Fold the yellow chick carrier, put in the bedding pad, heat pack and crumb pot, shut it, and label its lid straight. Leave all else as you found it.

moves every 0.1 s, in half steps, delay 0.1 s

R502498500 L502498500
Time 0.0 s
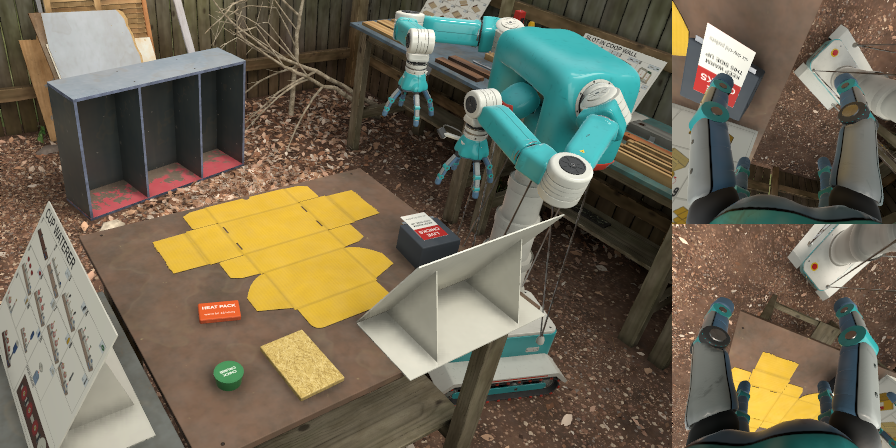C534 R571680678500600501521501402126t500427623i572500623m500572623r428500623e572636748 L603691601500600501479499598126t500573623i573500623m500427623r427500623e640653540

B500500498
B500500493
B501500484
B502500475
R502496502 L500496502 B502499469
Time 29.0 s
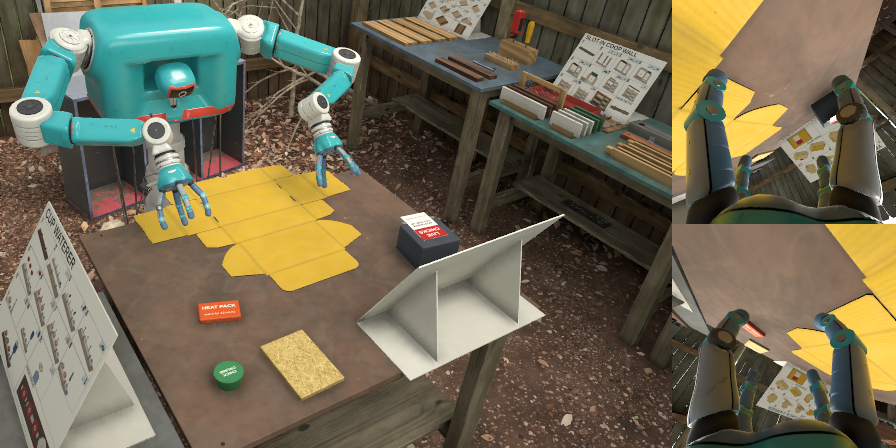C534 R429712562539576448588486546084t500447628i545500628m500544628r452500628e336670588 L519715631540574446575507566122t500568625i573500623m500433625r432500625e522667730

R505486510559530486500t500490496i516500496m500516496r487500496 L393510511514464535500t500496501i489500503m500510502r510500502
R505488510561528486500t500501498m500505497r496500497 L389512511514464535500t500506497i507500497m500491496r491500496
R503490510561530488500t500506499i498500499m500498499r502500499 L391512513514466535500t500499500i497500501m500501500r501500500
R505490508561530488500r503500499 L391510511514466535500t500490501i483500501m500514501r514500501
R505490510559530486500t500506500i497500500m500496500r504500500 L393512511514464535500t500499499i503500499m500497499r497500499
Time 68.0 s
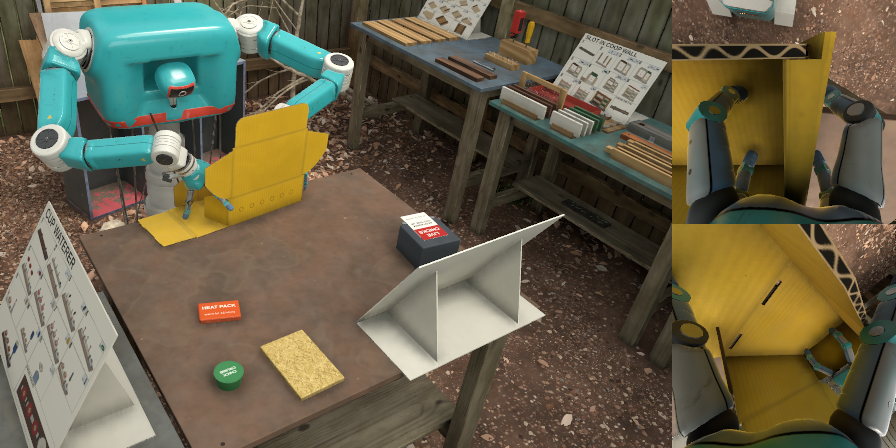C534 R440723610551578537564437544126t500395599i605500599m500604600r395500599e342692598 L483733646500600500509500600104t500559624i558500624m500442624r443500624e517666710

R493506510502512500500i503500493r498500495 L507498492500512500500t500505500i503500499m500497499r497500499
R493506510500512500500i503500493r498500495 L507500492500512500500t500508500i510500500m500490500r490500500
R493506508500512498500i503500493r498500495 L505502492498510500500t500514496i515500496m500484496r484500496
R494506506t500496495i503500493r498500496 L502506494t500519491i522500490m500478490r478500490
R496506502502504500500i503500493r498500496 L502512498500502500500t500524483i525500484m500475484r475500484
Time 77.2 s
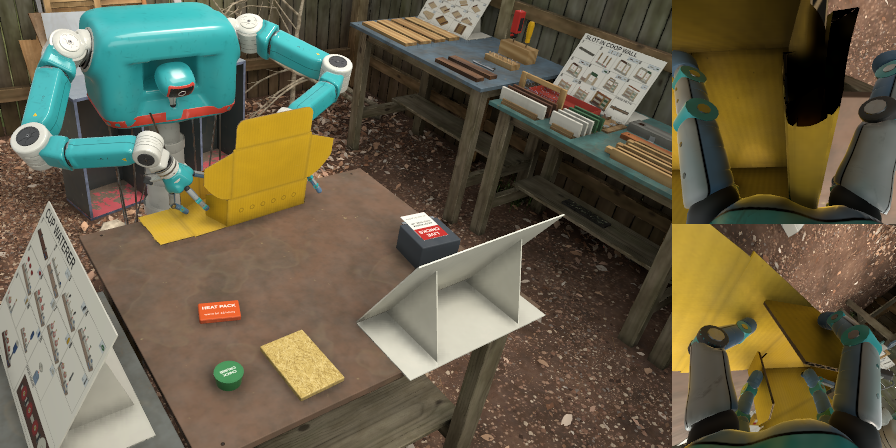C534 R428726606548582531568443546076t500453623i554500623m500543623r454500623e331691596 L485734643501600498518501598126t500596607i597500608m500401606r404500608e516667708

Li510500484m500492486
Ri490500499 Li510500484m500492486
Li510500484m500492486
Ri490500500 Li510500484m500492486
R498496494498498500500r501500500 Li510500484m500492486
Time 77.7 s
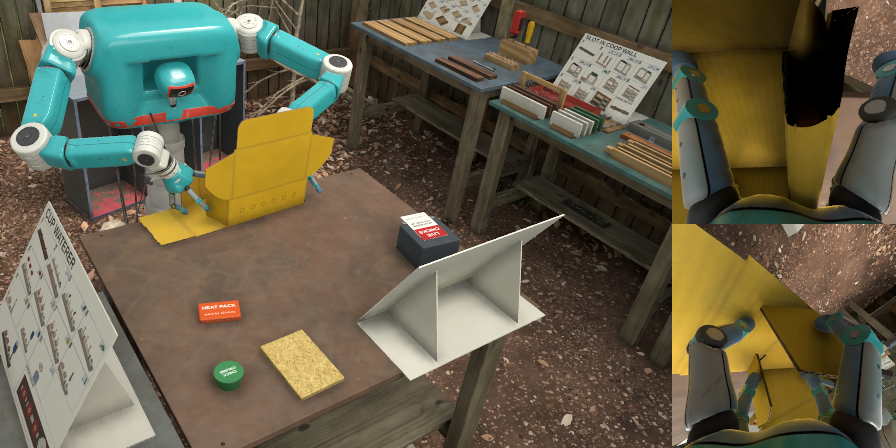C534 R428727606548582531568443546083t500451623i550500622m500548623r449500623e331691596 L486734642501600498518502598126t500596607i597500608m500401606r404500608e516667708

R485494481496496504500i490500501 Li510500484m500492486
R476492470495494508500 Li510500484m500492486
R484494467496494506500r502500500 Li510500484m500492486
R498494472498496504500t500501500i498500500r503500500 Li510500484m500492486
R507496478i499500500 Li510500484m500492486
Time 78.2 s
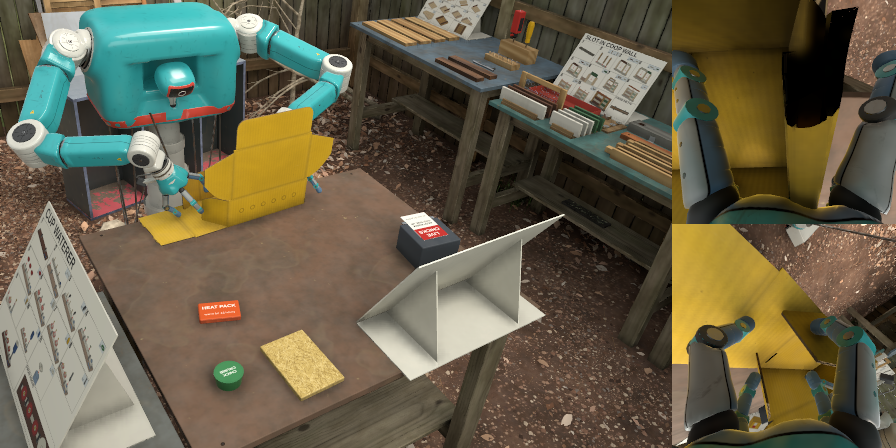C534 R424726600544584531568447550083t500451623i545500623m500548623r450500623e330689595 L486734642501600498518501598126t500596607i597500608m500401606r404500608e516667708

R515500487t500504500i498500500m500496500r506500500 Li510500484m500492486
R520502503t500501500i496500500m500497500r503500500 Li510500484m500492486
R523502518t500508499i485500498m500486499r513500499 Li510500484m500492486
R522500526t500519497i470500493m500472494r527500494 Li510500484m500492486
R518500525t500529492i460500484m500460485r540500485 Li510500484m500492486
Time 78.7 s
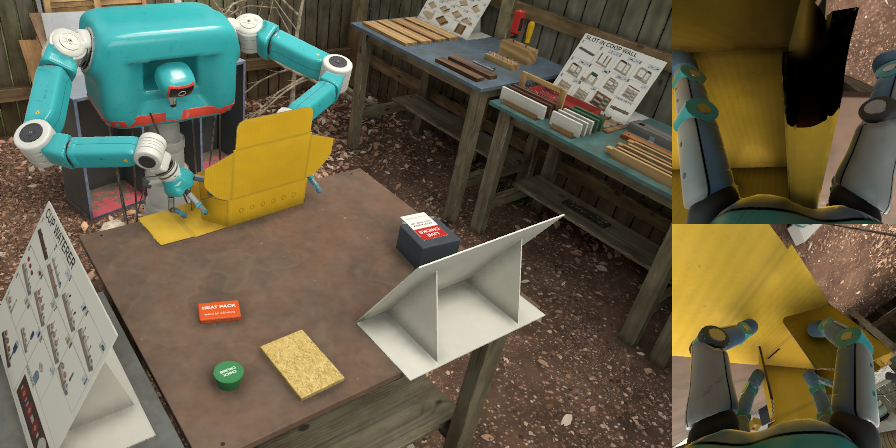C534 R428726600543585531568447551068t500458623i538500622m500539623r460500622e334688595 L486734643501600498518501598126t500596607i597500608m500401606r404500608e516667708

R511500515t500498501i507500502m500506502r495500502 Li510500484m500492486
Ri523500506m500520505r480500506 Li510500484m500492486
Ri533500508r470500508 Li510500484m500492486
Ri523500502m500511501r471500504 Li510500484m500492486
R504500498i514500500r471500502 Li510500484m500492486
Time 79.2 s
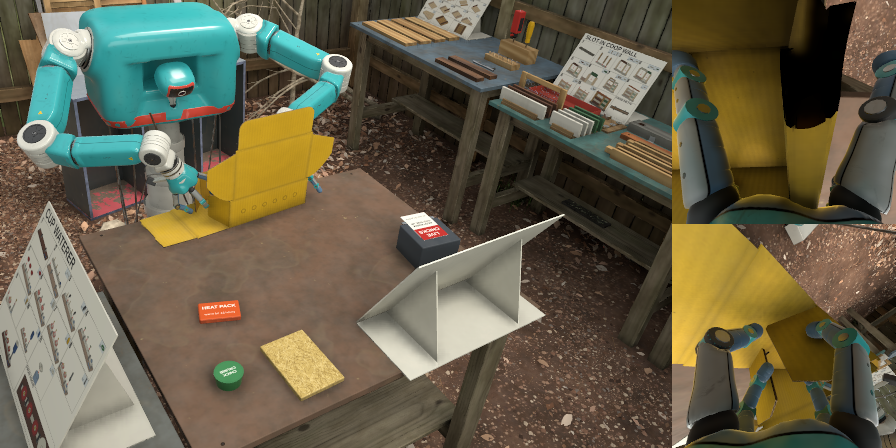C534 R430726603543585531568447551064t500461623i544500624m500538623r472500621e336689595 L486734642501600498516502599126t500596607i597500608m500401606r404500608e516667708

Ri505500499r472500501 Li510500484m500492486
Ri493500500r474500501 Li510500483m500493486
Ri489500500r475500500 Li510500484m500493487
Ri499500500r482500500 Li510500484m500493487
Rt500504499i498500499m500494499r502500499 Li510500484m500493487
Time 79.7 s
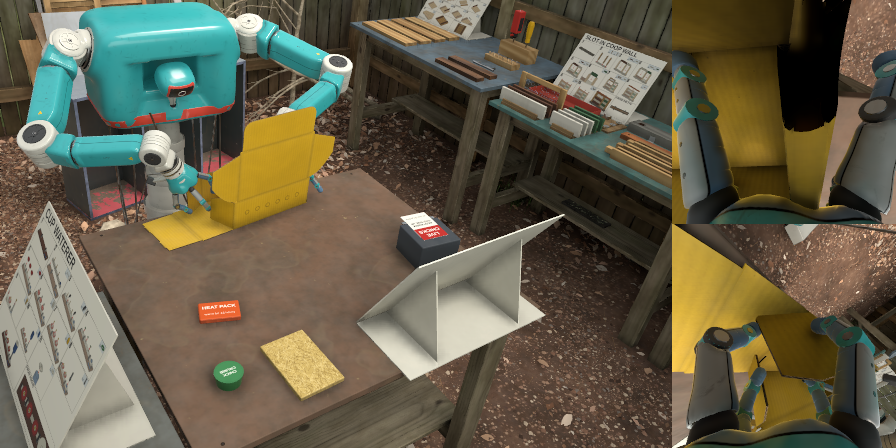C534 R430726603543585531568447550067t500460623i545500624m500540623r459500623e336689595 L486734642501600497514503599126t500596607i597500608m500400605r404500608e516667709

Rt500508498i493500499m500488498r511500498 Li510500483m500493487
Rt500497500i496500500m500503500r497500500 Li510500483m500493487
R495498492500494500500m500507501 Li510500483m500494487
R485496481500488500500t500495501i495500500m500506501r491500502 Li510500483m500494487
R489496477500490500500t500492500i504500500m500509500r483500501 Li510500483m500494487
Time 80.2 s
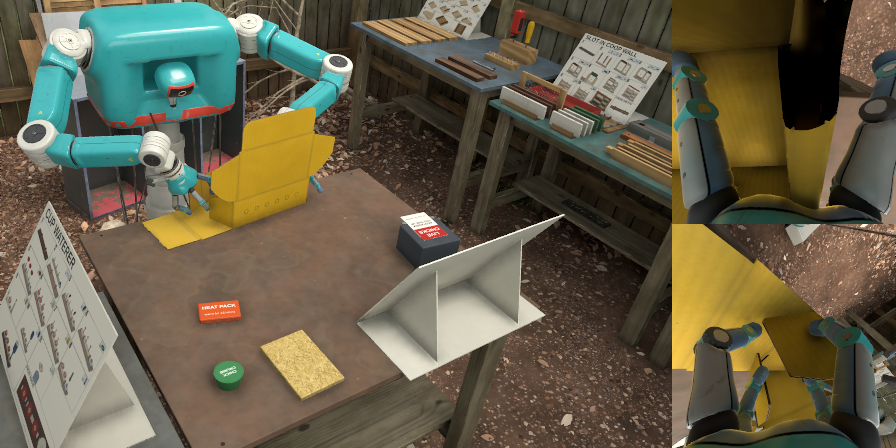C534 R429726602542585532567447552067t500459623i543500623m500540623r464500622e336688595 L486734642501600497515503599126t500596607i596500608m500400604r404500608e516667709

R501496480500494500500t500498500i501500500m500503500r486500501 Li510500483m500494487
R513496489500496498500t500493500i508500500m500508500r478500500 Li510500483m500494487
R522496497t500499500i502500500m500502500r480500500 Li510500483m500494487
R528496506t500497500i504500500m500504500r475500499 Li510500483m500494487
R533496514502498496500r474500498 Li510500483m500494488
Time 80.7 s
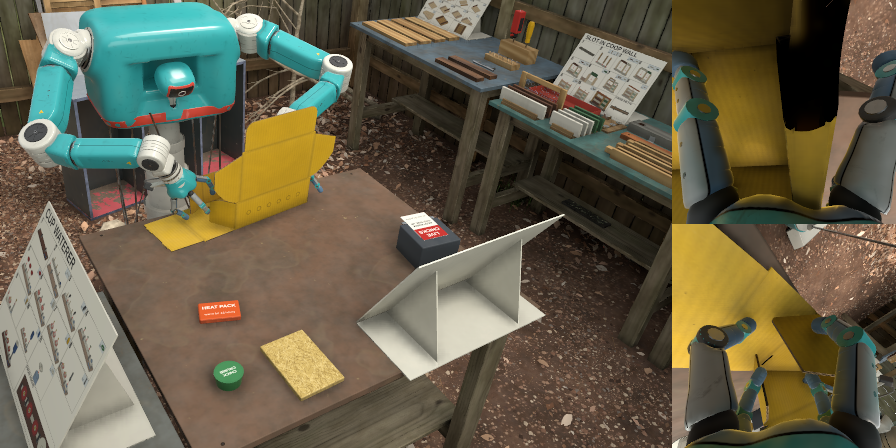C534 R430726599541585534565447555080t500453623i547500623m500546623r461500623e337687595 L486734642501600497514503599126t500596607i596500608m500399603r404500608e516667709

R535496520504498494500r473500498 Li510500484m500495489
R535496522503500492500t500499500r472500497 Li511500483m500496490r498500499
R527496516502500494500r471500497 Li511500483m500496490
Rr468500496 Li511500483m500496490r499500499
R518496507t500508501r465500496 Li511500483m500497491
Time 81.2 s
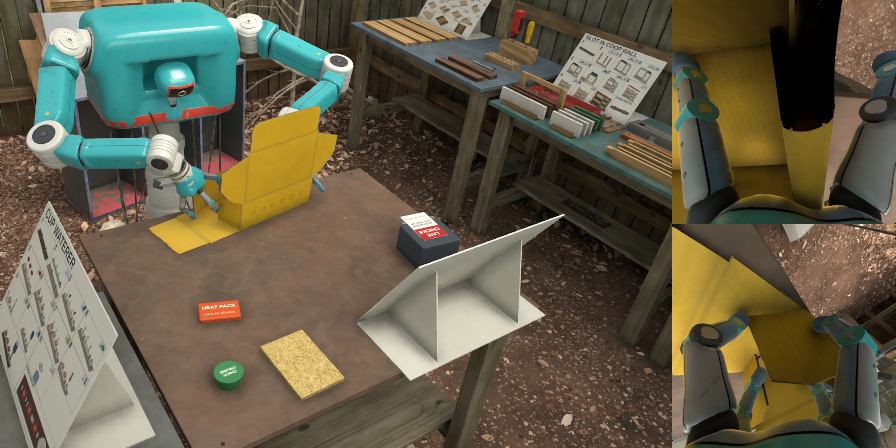C534 R434726603543583535563445554090t500445622i548500623m500548623r461500622e341689596 L487734642500600496512504599126t500596607i596500609m500397601r401500606e517667710

Rt500509501r463500495 Li511500483m500497491r501500501
Rt500511501r461500495 Li511500483m500497491r500500499
Rt500512501r459500494 Li511500482m500497491r499500497
Rt500513501r457500493 Li511500483m500497492r499500497
Rt500514501r456500492 Li511500483m500497492r498500496
Rt500515500r454500490 Li511500482m500497491r498500494
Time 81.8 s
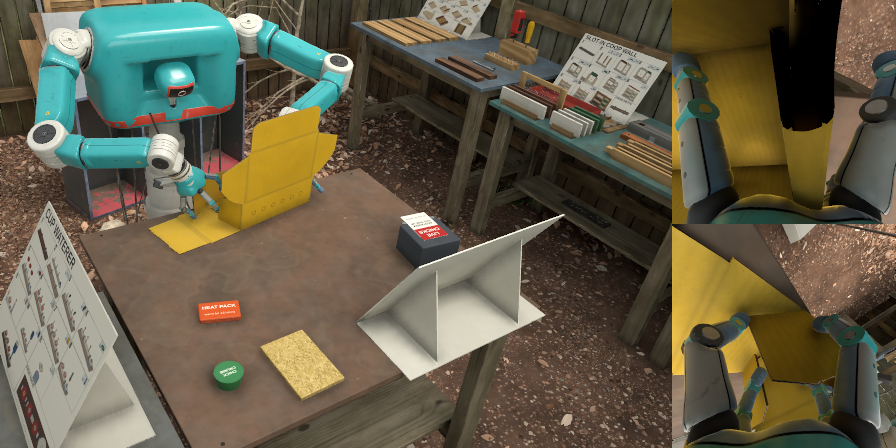C534 R435726603542584535563445554089t500446623i548500623m500548623r461500623e342688596 L487734642500600496512504599126t500596607i596500609m500396600r405500610e517667710

Rt500515500r454500490 Li511500482m500497491r497500493
Rt500516500r453500489 Li511500482m500497491r495500491
Rt500516500r452500488 Li511500483m500497492r494500490
R518496507t500516500 Li511500483m500498492r493500489
Rt500516500 Li511500482m500498492r493500488
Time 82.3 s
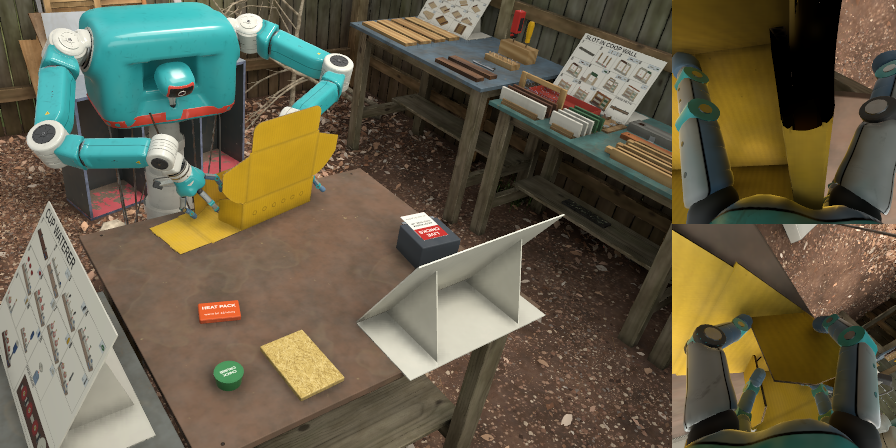C534 R434726603542584535563445555086t500449623i548500623m500548623r459500623e341688596 L488734642500600496512504599126t500596607i595500609m500396600r402500607e517667710

Rt500516499r454500488 Li512500482m500498492r494500488
Rt500516499 Li512500482m500503501r495500489
Rt500516499 Li512500482m500506506r496500490
Rt500516499 Li512500482m500507507r497500491
Li512500482r498500492
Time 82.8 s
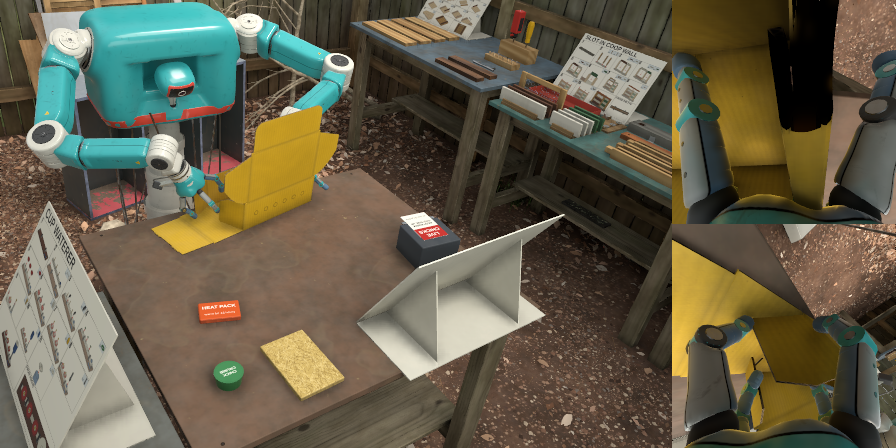C534 R434726602542584535564445554085t500450623i548500623m500548623r454500622e341688596 L488734643500600495511505599126t500596607i595500610m500401606r395500599e517667711

Li512500482r498500493
Li512500482r498500493
Rt500516499 Li512500482r498500493
Li512500482r498500493
Rt500516498 Li512500482r498500493
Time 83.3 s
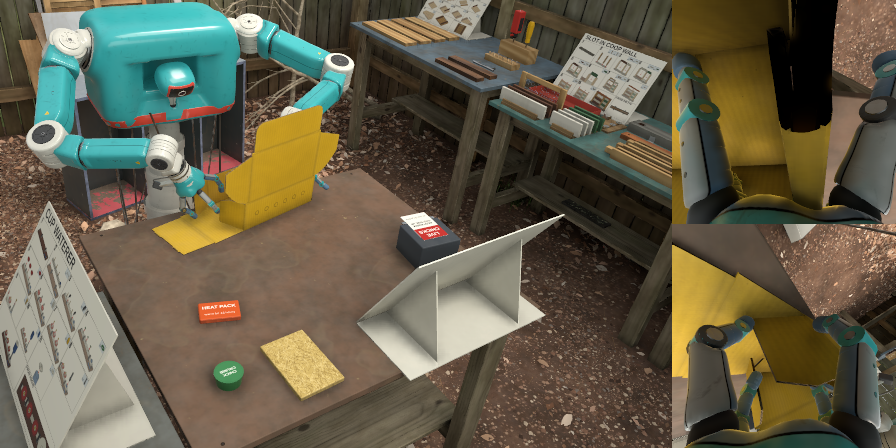C534 R434726602542584535564445554084t500451623i548500623m500548623r452500622e341688596 L488734643499600495511505599126t500596607i595500610m500406611r395500599e517667711

Li512500482r498500493
Rt500516498 Li512500482r498500493
Rr461500489 Li512500482r498500493
Li512500482r498500493
Li512500482r498500493
Rr462500490 Li512500482r498500493
Rt500515499 Li512500482r498500493
Rr463500490 Li512500482r498500493
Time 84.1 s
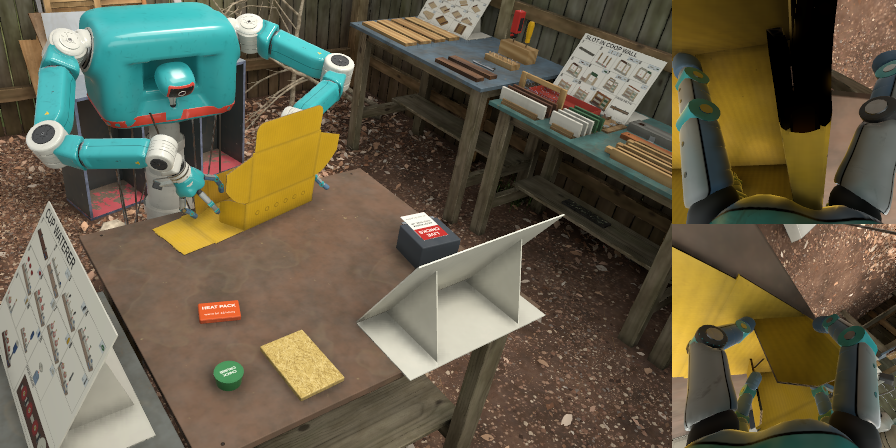C534 R434726602543584535564445554083t500452623i548500623m500548623r451500622e341689596 L488734643499600495511505599126t500596607i595500610m500406611r395500599e517667711

Li512500482r498500493
Li512500482r498500493
Rt500515499r464500491 Li512500482r498500493
Rr465500491 Li512500482r498500493
Li512500482r498500493
R507492514 Li512500482r498500493
R495492520r466500492 Li512500482r498500493
R485490521t500514499 Li512500482r498500493
R483488517t500510500i504500500m500504501r471500491 Li512500482r498500493
R478482503t500507499m500504500 Li512500482r498500493
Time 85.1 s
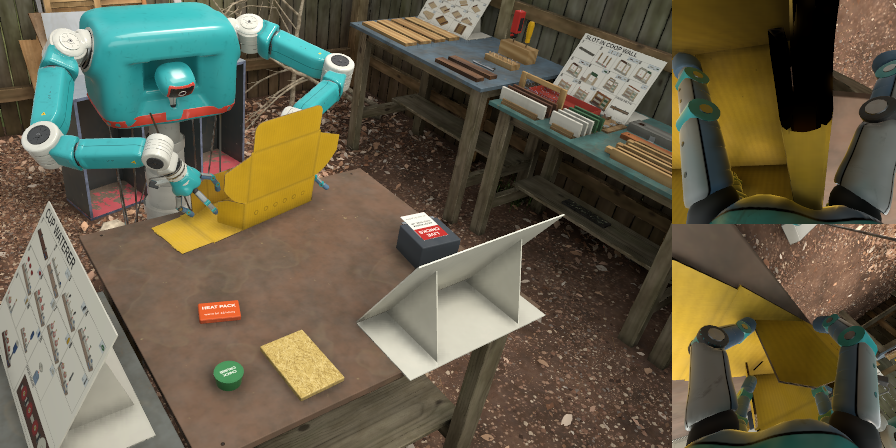C534 R431726604543583535564445553082t500453623i548500623m500548623r440500622e337689596 L488734643499600495512505599126t500596607i595500610m500406611r395500599e517667711

R471478486t500505499r482500493 Li512500482r498500493
R466484470504496496500t500488501i507500500m500507500r499500500 Li505500490r498500493
R474480464509494491500t500486501i504500500m500504500r509500504 Li505500490r498500493
R494478464517488481500t500482500i509500500m500509500r507500504 Li505500489r498500493
R514478469526484474500t500488499r507500503 Li506500489m500496496r498500493
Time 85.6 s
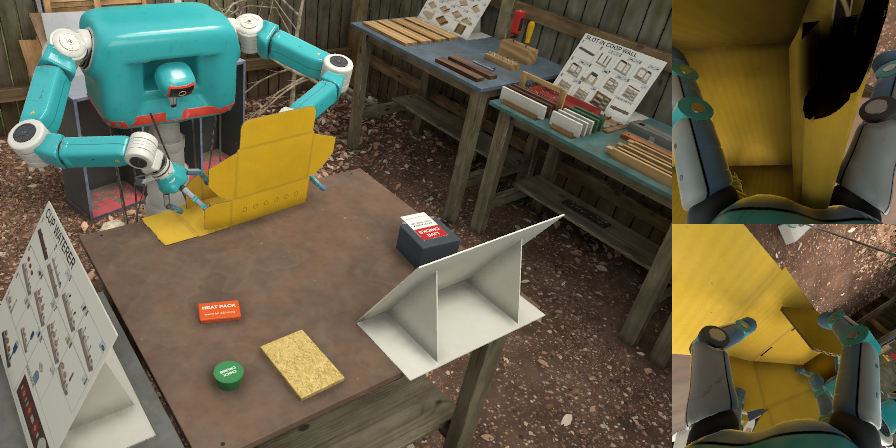C534 R424722601545581538560441553088t500453624i555500624m500555623r420500617e330689595 L486734643500600498517502598126t500596607i601500603m500406611r395500599e516667709

R517486481519488479500r507500503 Li506500489m500496495r498500493
Rr507500503 Li506500489m500495494r498500493
Rr507500503 Li506500489m500495493r498500493
R500498500r506500502 Li506500489m500495492r498500493
Li506500489m500495491r498500493
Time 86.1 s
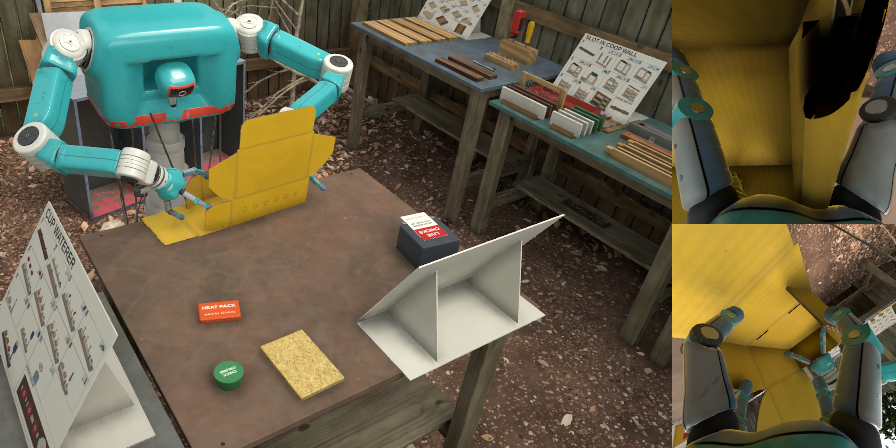C534 R426719596552567553546426549110t500438623i562500624m500562623r434500623e333690596 L486734643500600498517502598126t500596607i601500603m500406610r395500599e516667709

Li506500489m500493489r498500493
R500498498r501500500 Li506500488m500491486r498500493
R500500496 Li506500488m500489484r498500493
Li506500488m500488482r498500493
Rr500500499 Li506500488m500488482r498500493
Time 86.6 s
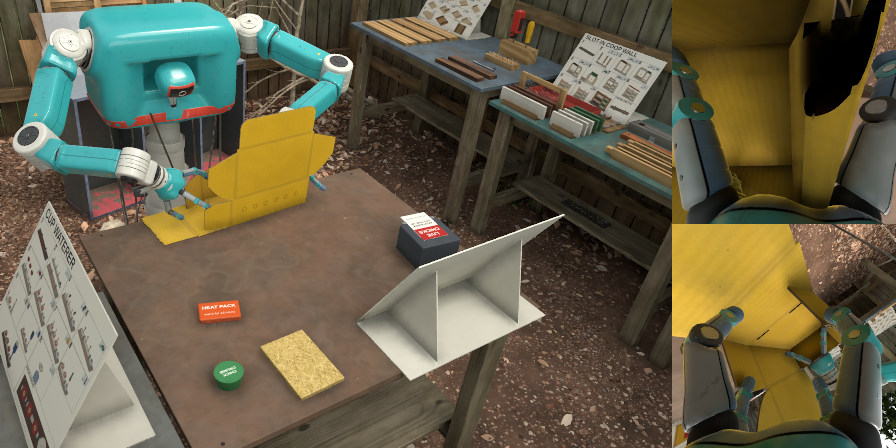C534 R426719595552567553546426549110t500438623i562500624m500562623r438500624e333690596 L486734643500600498517502598126t500596607i601500604m500405610r395500599e516667709

Li506500488m500488482r498500493
Li506500488m500488482r498500493
Li506500488m500488482r498500493
Li506500488m500488482r498500493
Li506500488m500488482r498500493
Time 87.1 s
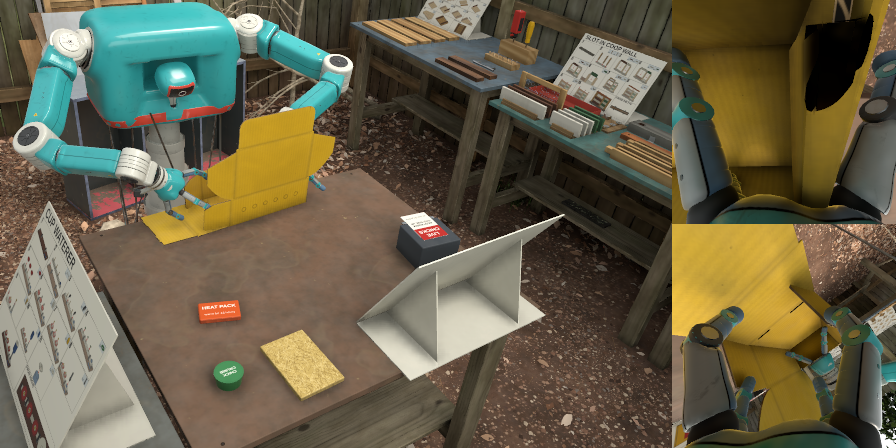C534 R426719595552567553546426549110t500438623i562500624m500562623r439500623e333690596 L486734643500600498518502598126t500596607i601500604m500405610r395500599e516667709

Rr498500500 Li506500488m500488482r498500493
Li506500488m500488482r498500493
Li506500488m500488482r498500493
Li506500488m500488482r498500493
Li506500488m500488482r498500493
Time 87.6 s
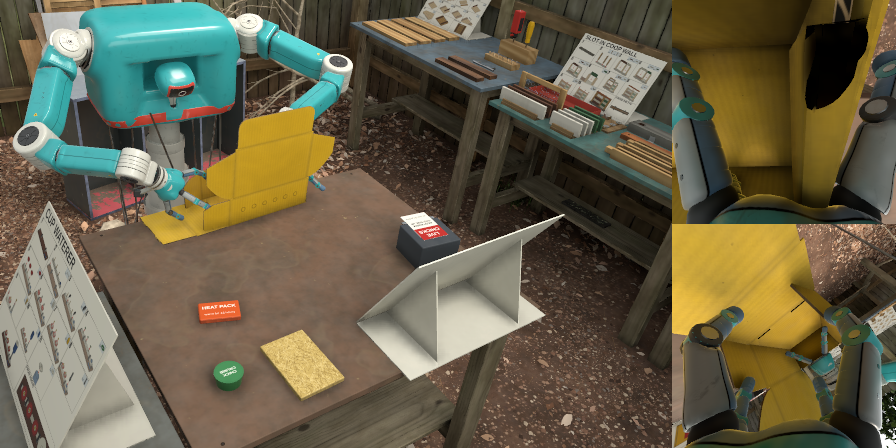C534 R426719595552567553546426549110t500438623i562500624m500562623r438500623e333690596 L486734643499600499518501598126t500596607i601500604m500405610r395500599e516667709

Li506500488m500488482r498500493
Li506500488m500488482r498500493
Li506500488m500488482r498500493
Li506500488m500488482r498500493
Li506500488m500488482r498500493
Li506500487m500488482r498500493
Li506500487m500488482r498500493
Li506500487m500488482r498500493
Li506500487m500488482r498500493
Li506500487m500488482r498500493
Li506500487m500488482r498500493
Rr500500499 Li506500487m500488482r498500493
Li506500487m500488482r498500493
Rr500500499 Li506500487m500488482r498500493
Rr500500501 Li506500487m500488482r498500493
Li506500487m500488482r498500493
Li506500487m500488482r498500493
Li506500487m500488482r498500493
Li506500487m500488482r498500493
Rr499500500 Li506500487m500488482r498500493
Li506500487m500488482r498500493
Rr499500499 Li506500487m500488482r498500493
Li506500487m500488482r498500493
Rt500499500r498500499 Li506500487m500488482r498500493
R488498495r498500500 Li506500487m500488482r498500493
R471496486i501500500m500501500 Li506500487m500488482r498500493
R463496482498502502500t500496500i504500500m500504500r496500500 Li506500487m500488482r498500493
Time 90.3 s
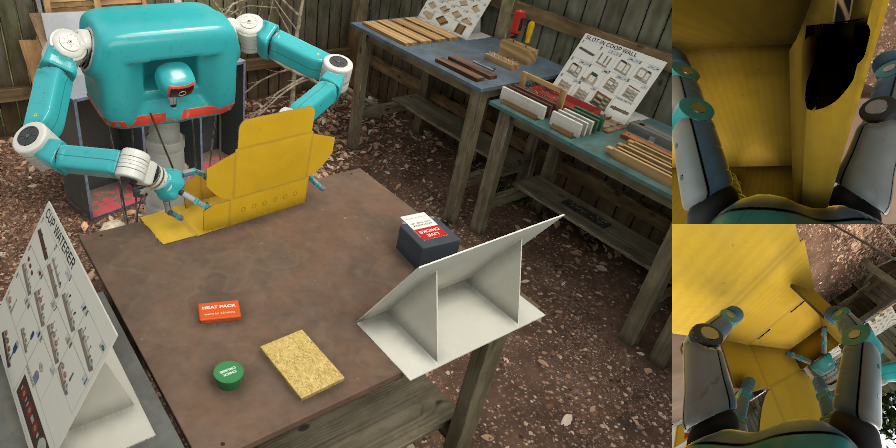C534 R425719595552567553546426549111t500438623i562500624m500562623r438500623e332690596 L486734643499600499518502598126t500596607i601500604m500405610r395500599e516667709

R467500486496504506500t500498500i501500500m500501500r499500500 Li506500487m500488482r498500493
R480502493489508513500t500492500i508500500m500508500r492500500 Li506500487m500488482r498500493
R494504498483512521500t500492499i508500499m500508499 Li506500487m500488482r498500493
R502506502478514525500t500493500i507500500m500507500r493500500 Li506500487m500488482r498500493
R504508502476514526500t500489495i512500495m500512495r489500495 Li506500487m500488482r498500493
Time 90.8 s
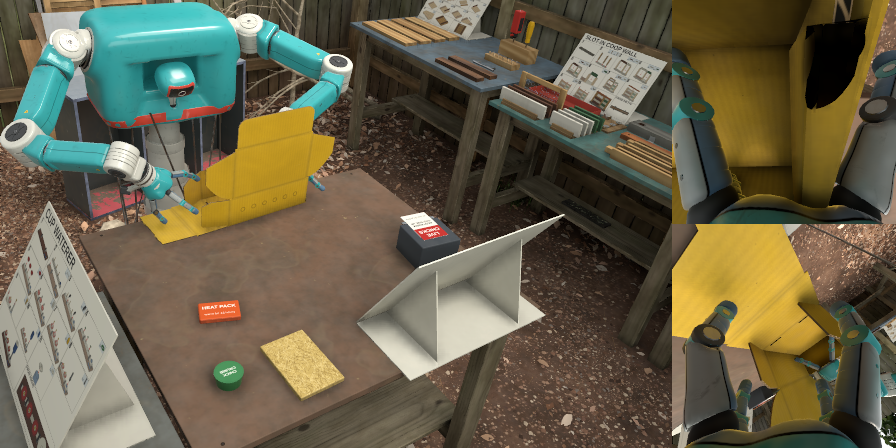C534 R419719592548576544556435552126t500430623i570500623m500570623r430500623e326688595 L486734643499600499518501598126t500596607i600500604m500405610r395500599e516667709

R504504502483512521500t500489494i511500494m500511494r489500494 Li506500487m500488482r498500493
Li506500487m500488482r498500493
Re500492496 Li506500487m500488482r498500493
Li506500487m500488482r498500493
Li506500487m500488482r498500493
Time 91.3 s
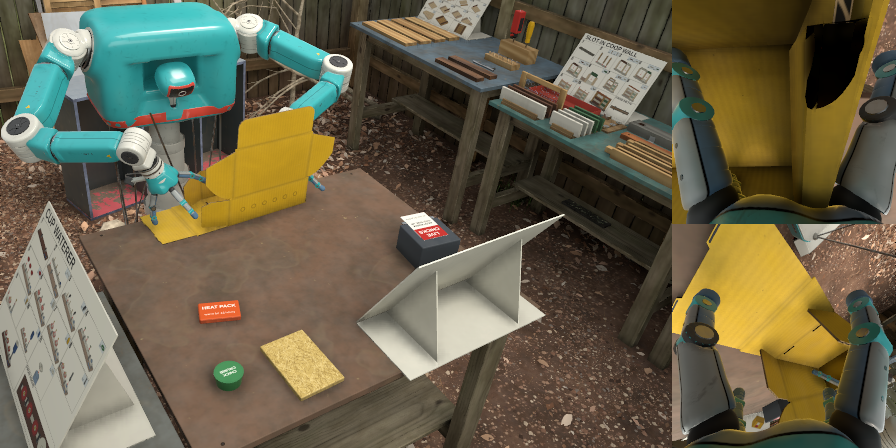C534 R419721592540587530568450553126t500417617i582500618m500582618r418500618e328683593 L486734643499600499518501598126t500596607i600500604m500405610r395500599e516667709

Li506500487m500488482r498500493
Li506500487m500488482r498500493
Li506500487m500488482r498500493
Li506500487m500488482r498500493
Li506500487m500488482r498500493
Li506500487m500488482r498500493
Li506500487m500488482r498500493
Li506500487m500488482r498500493
Li506500487m500488482r498500493
Li506500487m500488482r499500493
Li506500487m500488482r499500493
Li506500487m500488482r499500493
Li506500487m500488482r499500493
Li506500487m500488482r499500493
Li506500487m500488482r499500493
Li506500487m500488482r499500493
Li506500487m500488482r499500493
Li506500487m500488482r499500493
Li506500487m500488482r499500493
Li506500487m500488482r499500493
Li506500487m500488482r499500493
Li506500487m500488482r499500493
Li506500487m500488482r499500493
Li506500487m500488482r499500493
Li506500487m500488482r499500493
Li506500487m500488482r499500493
Li506500487m500488482r499500493
Li506500487m500488482r499500493
Li506500487m500488482r499500493
Li506500487m500488482r499500493
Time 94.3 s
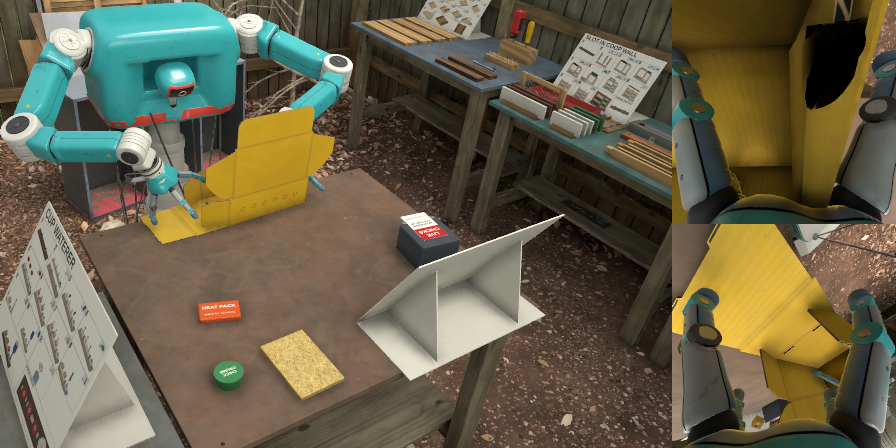C534 R419721592540587530568450554126t500416617i583500617m500583617r417500617e328683592 L486734643499600499518501598126t500596607i600500604m500405610r395500599e516667709

Li506500487m500488482r499500493
Li506500487m500488482r499500493
Li506500487m500488482r499500493
Li506500487m500488482r499500493
Li506500487m500488482r499500493
R502500502t500504503i497500502m500497502r504500502 Li506500487m500488482r499500493
R513504513498500502500t500506503i492500504m500493503r509500504 Li506500487m500488482r499500493
R526510524496500506500t500503502i497500502m500499501r503500502 Li506500487m500488482r499500493
R530510526496502506500t500504502i496500502m500497502r503500502 Li506500487m500488482r499500493
R524510524496502506500i496500503m500495504r502500502 Li506500487m500488482r499500493
